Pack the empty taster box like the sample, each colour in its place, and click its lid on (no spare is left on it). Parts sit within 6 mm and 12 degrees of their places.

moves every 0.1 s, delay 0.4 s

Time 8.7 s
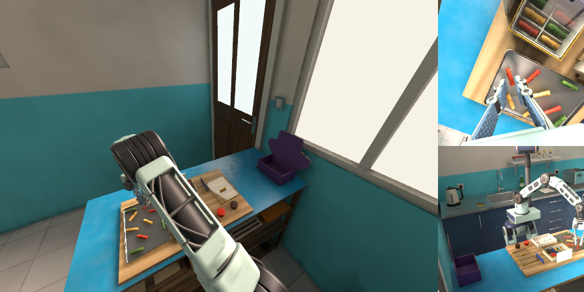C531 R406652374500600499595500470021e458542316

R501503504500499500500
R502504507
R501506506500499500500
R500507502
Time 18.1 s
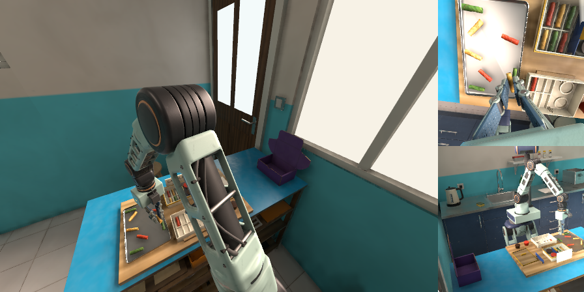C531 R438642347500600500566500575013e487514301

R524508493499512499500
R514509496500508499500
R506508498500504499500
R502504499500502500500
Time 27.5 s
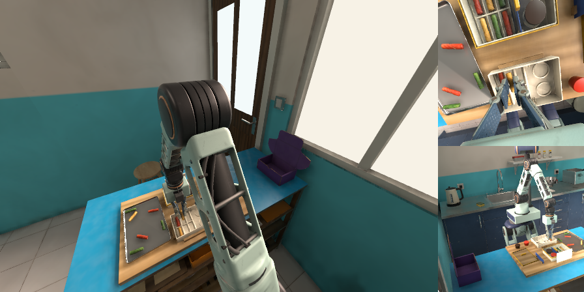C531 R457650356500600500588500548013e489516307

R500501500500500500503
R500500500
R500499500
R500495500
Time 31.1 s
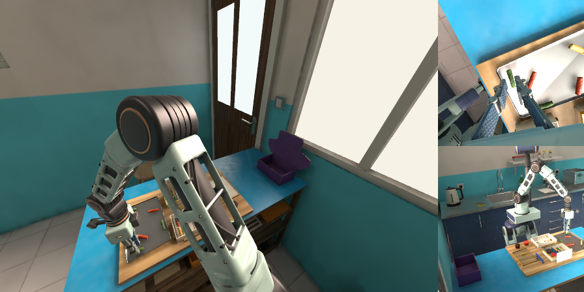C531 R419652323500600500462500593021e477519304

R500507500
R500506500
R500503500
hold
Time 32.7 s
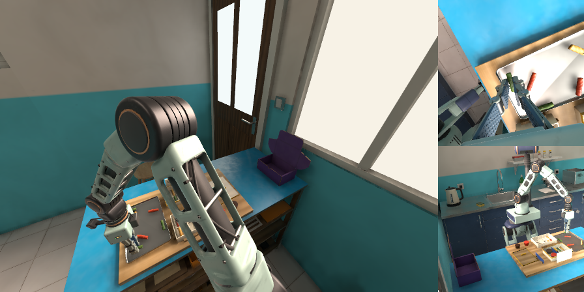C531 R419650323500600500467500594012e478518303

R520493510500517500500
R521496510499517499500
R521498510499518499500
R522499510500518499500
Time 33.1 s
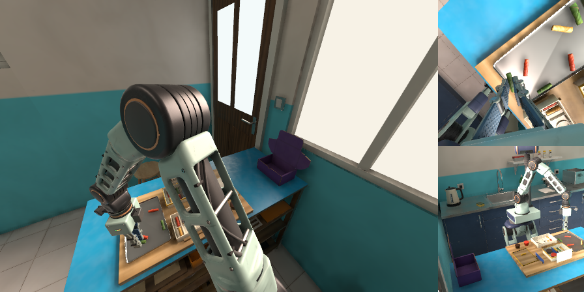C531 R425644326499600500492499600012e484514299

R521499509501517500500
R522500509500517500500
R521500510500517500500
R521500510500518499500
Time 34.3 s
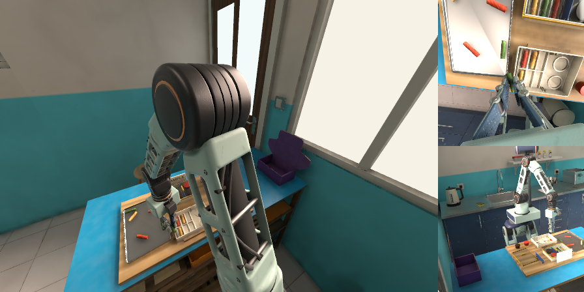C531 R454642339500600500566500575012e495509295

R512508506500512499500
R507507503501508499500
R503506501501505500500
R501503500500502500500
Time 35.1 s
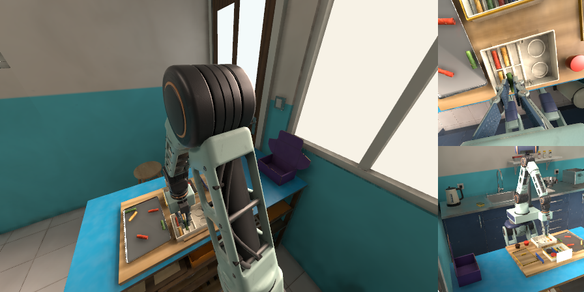C531 R464647344500600500588500548012e496509297

R499512499
R500515499
R500515500
R500512500
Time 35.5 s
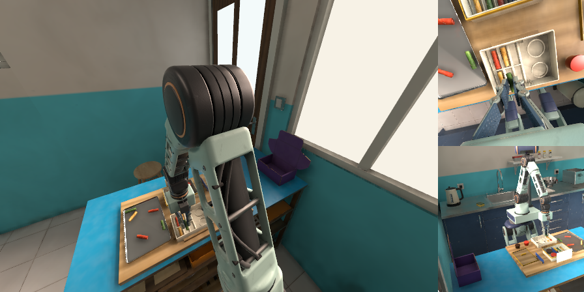C531 R464647344500600500588500548012e496509297

R500507500
R500503500
R500501500500500500503
hold
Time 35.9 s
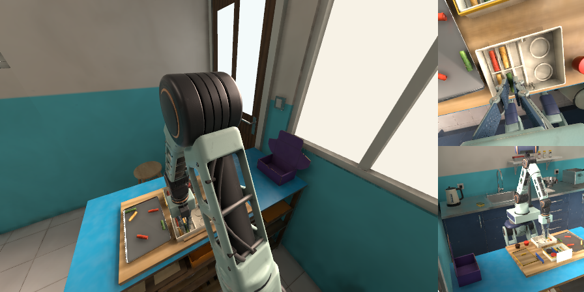C531 R464654343500600500588500548012e493512302

R500499500
R500495500
R500490500
R500482500
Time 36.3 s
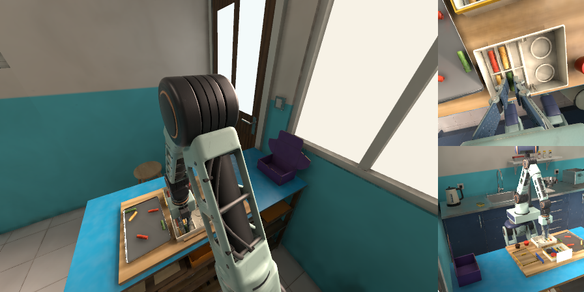C531 R464655343500600500588500548015e492512303

R497475501500500500506
R480476504500499500500
R461481507500497500500
R451493509500496500500
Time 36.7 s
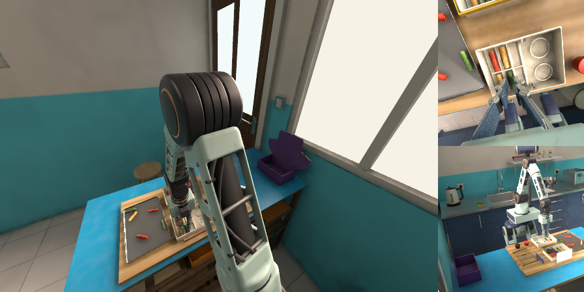C531 R464652343500600500588500548015e493511301

R450503509500496500500
R459514508500496500500
R470522505500496500500
R484521503
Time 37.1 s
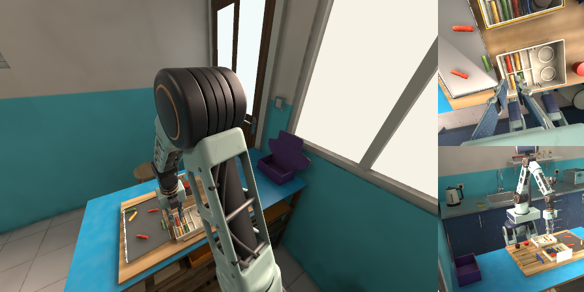C531 R453642346500600500586500551021e494510297

R494514501500499501500
R499507500
hold
hold
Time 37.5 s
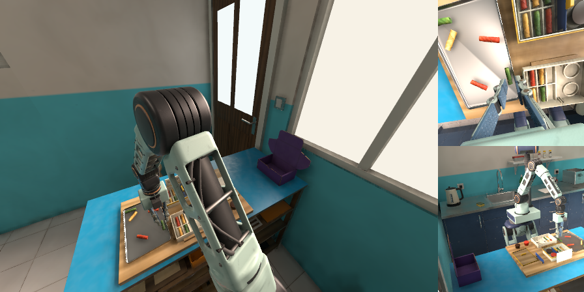C531 R437650349501600500583499555021e481518306

R501500500
hold
R499501501500503500500
R497502502500506500500
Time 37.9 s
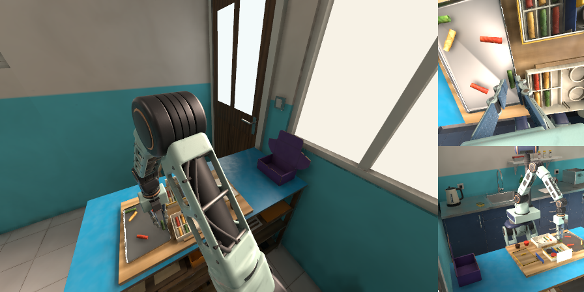C531 R436652349500600500583500556021e480519307

R497505501
R499506500
R500507500
R500508500
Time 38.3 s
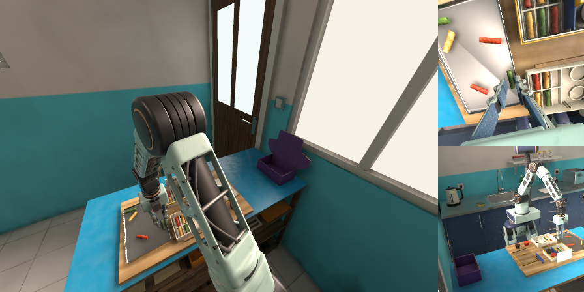C531 R436652349500600500585500553021e480519307

R500508500
R500506500
R500506500500501500500
R500505500500501500496
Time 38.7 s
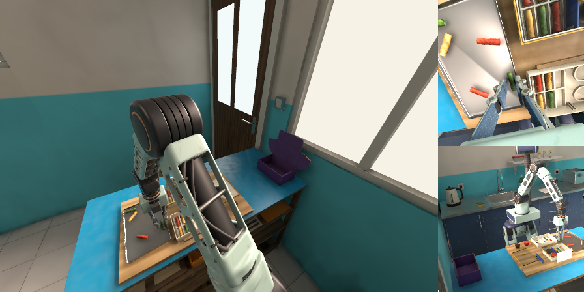C531 R435655349500600500586500551021e478520308

R501505500
R502505500499500501491
R501505500
R499503499
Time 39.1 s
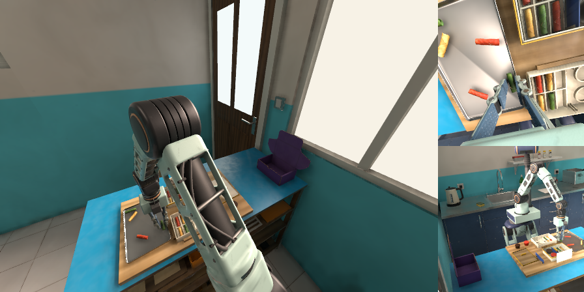C531 R435656350501600501586499551021e477521308

R499496499
R500486499
R507474502500500500500
R515468506
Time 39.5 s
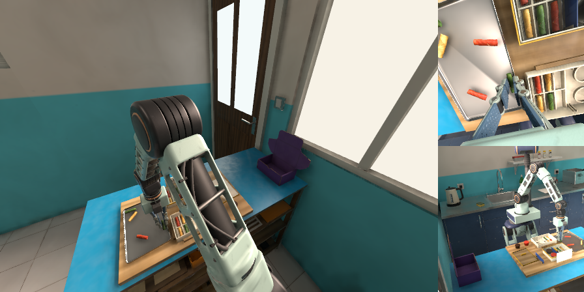C531 R436656350500600500586500551012e478521308

R527475510500501500500
R536486513
R540495515500502500500
R538501514
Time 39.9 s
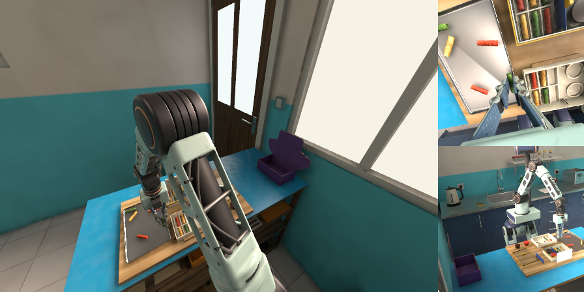C531 R438648351500600500586500551012e481518306

R531506512
R525509509500501499500
R514509505
R506508503
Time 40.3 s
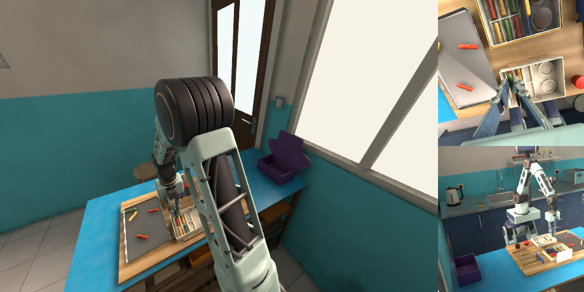C531 R456643357499600500587500548012e492513303

R502505501
R501502500500500500500
hold
hold
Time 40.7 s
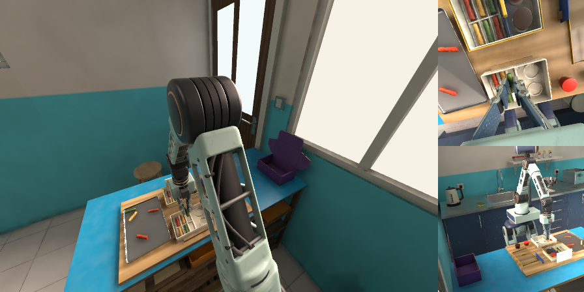C531 R463646359500600500588500548012e493514306

R499506501
R499512501
R500515501
R500515500
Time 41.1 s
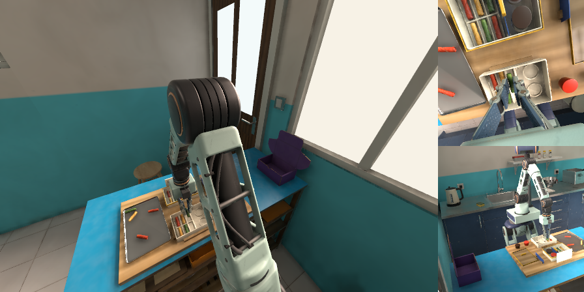C531 R463647359500600500588500548012e493514306

R500512500
R500507500
R500503500
R500501500500500500503
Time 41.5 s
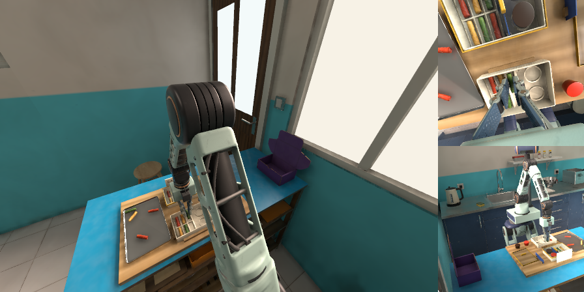C531 R463652360500600500588500548012e492515309

hold
R500499500
R500496500
R500491500
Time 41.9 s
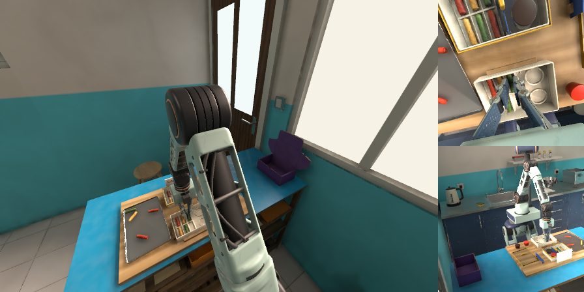C531 R463655360500600500588500548013e491517311

R500482500
R498475499500499500506
R489476494500493500500
R477483488500486500500
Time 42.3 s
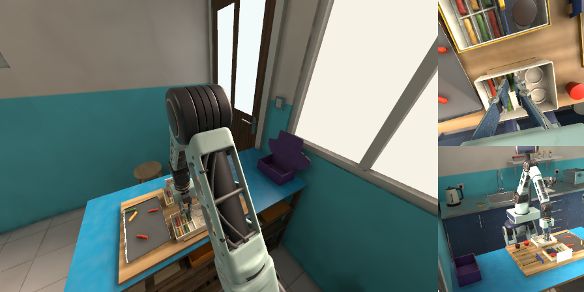C531 R463653360500600500588500548015e491516310

R470490484500483500500
R468495482500483500500
R468499482499483500500
R467500482499483500500
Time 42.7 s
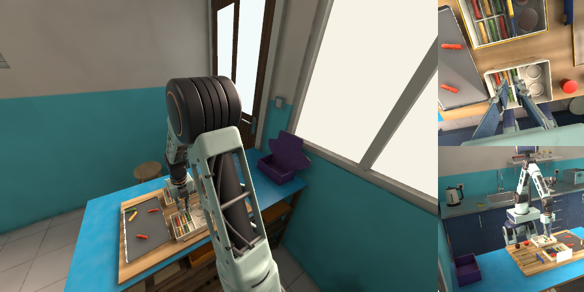C531 R460644358500600500584500554015e493513305

R467500482500483500500
R467500482500483500500
R468501483500483500500
R468503483500483501500
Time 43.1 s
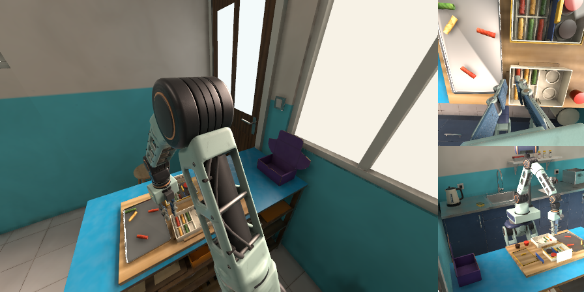C531 R443642349500600500565500576021e489513303

R469507482500483501500
R472512485500484501500
R478516489500486501500
R486518493500488500500
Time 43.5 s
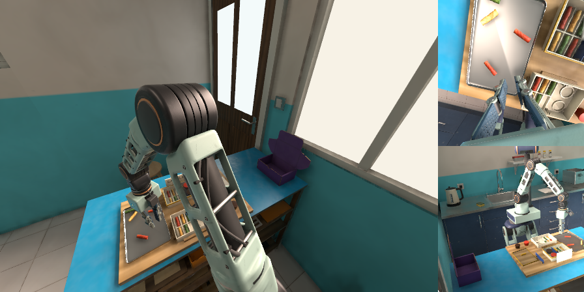C531 R429642341500600500542500591021e483516303

R493515496500492500500
R498510499500495501500
R500505499
R500501500
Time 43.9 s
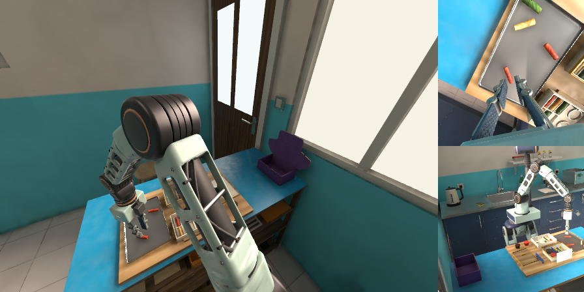C531 R419649336501600500521500598021e476520305

hold
hold
R500502501500499500500
R499505502500498500500
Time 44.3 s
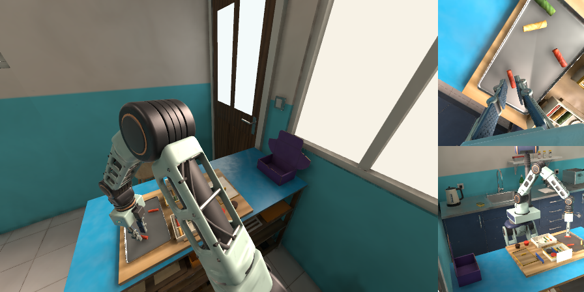C531 R418652336500600500517500599021e475521307

R499507502
R500508501
R500507500
R500505500
R500503500
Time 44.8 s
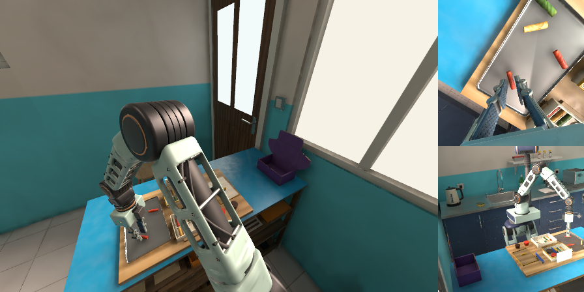C531 R418654337500600500515500599022e474523308

hold
hold
R500500500500499500491
hold
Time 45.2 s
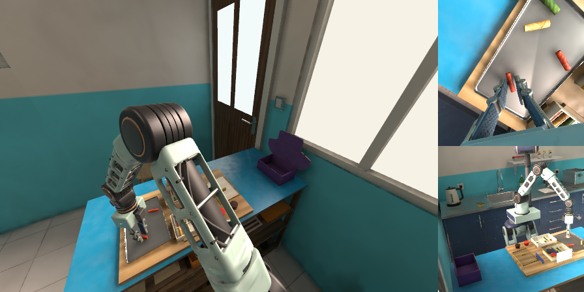C531 R418656337500600500515500599021e473523308

hold
hold
R500498500
R500491500
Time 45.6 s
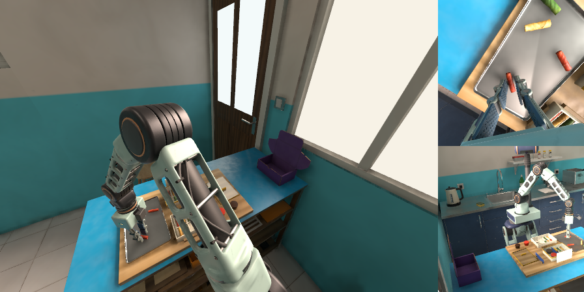C531 R418656337500600500514500599017e473524308

R501483500500502500500
R508475502500508500500
R516473503500513499500
R525479505500516500500
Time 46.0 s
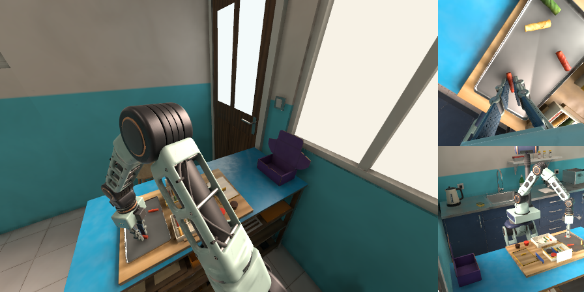C531 R418654337500600500514500599013e474523308

R533487506499518500500
R537493508499518500500
R539497508500518499500
R539500508500517499500
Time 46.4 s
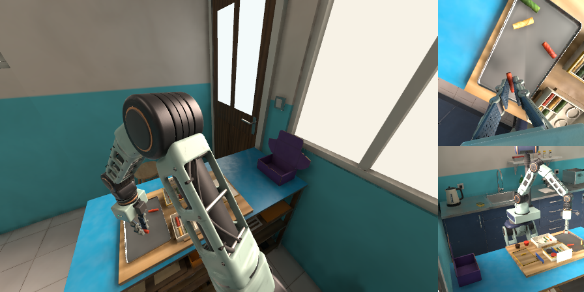C531 R425644338500600501531500595013e481516303

R538500508500517499500
R539500508500518499500
R538500507500518500500
R537502508500517500500
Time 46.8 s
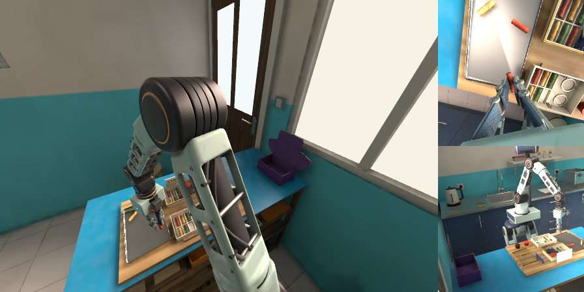C531 R441642341500600500556500583013e490512299

R537503508500517499500
R532506506500515499500
R525508505500512499500
R515508504500508499500
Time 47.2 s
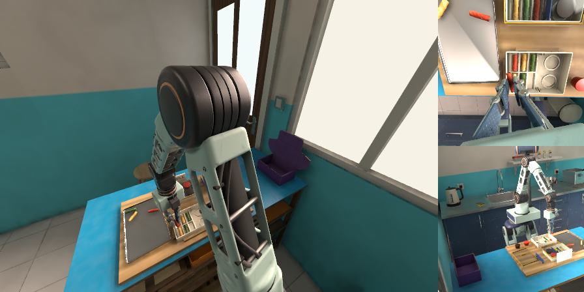C531 R458642344499600500576500565013e496509296

R507508501500505500500
R502505500500503500500
hold
hold
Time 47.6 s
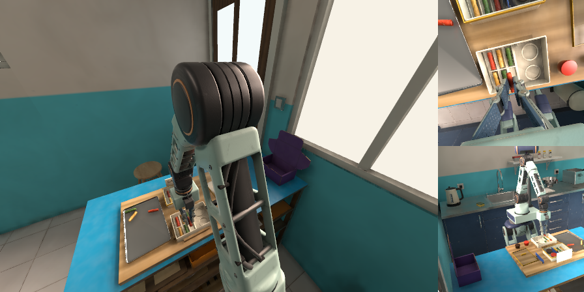C531 R469645346500600500587500550013e498509297

hold
R500506500
R500512500500499500500
R500516500
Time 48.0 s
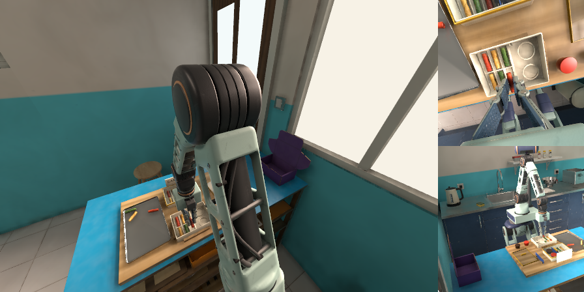C531 R470647346500600500588500547013e498509298

R500515500
R500512500
R500507500
R500504500
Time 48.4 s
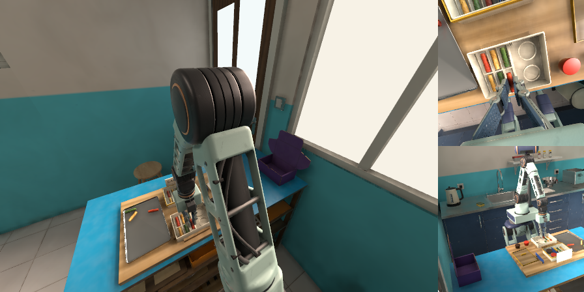C531 R470651347500600500588500548013e496511301

R500501500500500500503
hold
R500499500
R500496500
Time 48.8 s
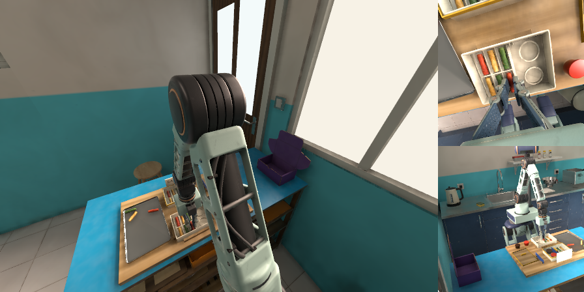C531 R470655347500600500588500548013e495512304

R500491500
R500482500
R503475501500500500538
R516475509
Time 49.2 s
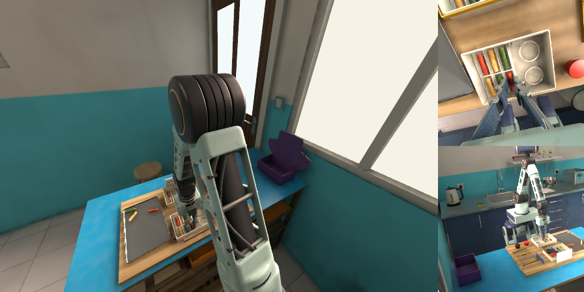C531 R470654347500600500588500548016e495512303

R531481517
R541490523
R543497523
R543502523
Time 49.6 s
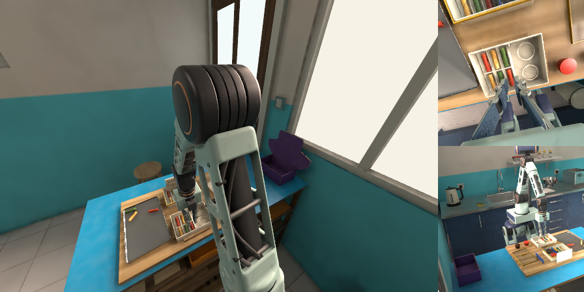C531 R473645348500600500588500548027e500508297

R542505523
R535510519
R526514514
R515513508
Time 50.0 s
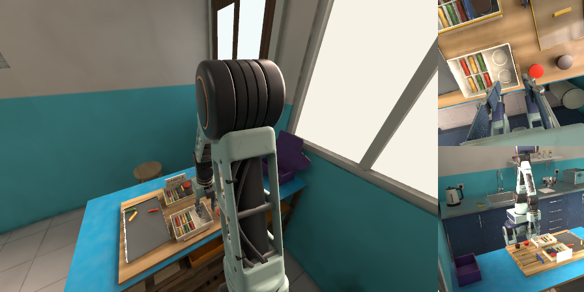C531 R489642356500600500588500548054e505508298

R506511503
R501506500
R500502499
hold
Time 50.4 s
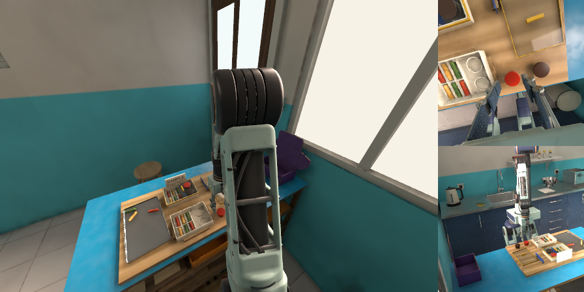C531 R504647364500600499588500548054e508511307

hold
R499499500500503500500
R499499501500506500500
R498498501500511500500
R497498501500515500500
